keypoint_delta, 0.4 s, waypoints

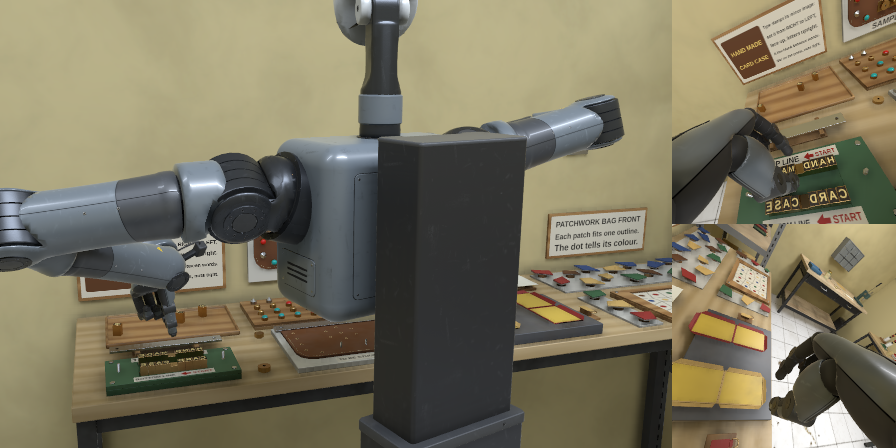R 300 355 1532, -1 100 1, 99 1 -12, 12, tips 16 26 123, 25 66 125, 6 44 75, -13 40 67. L -325 479 1313, 22 97 9, 55 -5 -83, 12, tips 17 -26 124, 25 -66 125, 6 -43 75, -13 -40 67. Base. Camera 578, 0 21 98, 100 0 0

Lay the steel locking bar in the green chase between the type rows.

R496500502496500500505500499t500500500i500501500m500500500r500500500 L496502501503500496498501503t500500500i500499500m500500500r500500500 B495500507
